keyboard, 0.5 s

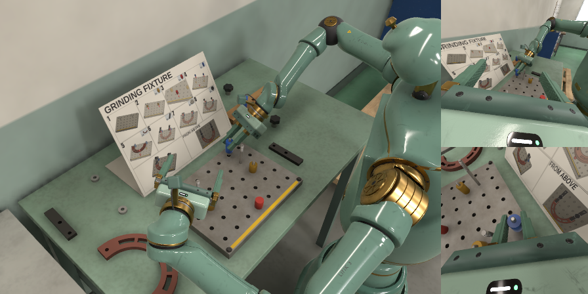R 55 878 923, -66 64 -39, -52 0 86, 25. L -37 677 625, 21 7 98, 96 16 -22, 110. Base. Camera 960, 2 70 72, 100 -3 0

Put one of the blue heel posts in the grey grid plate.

R> f13 s1 x25
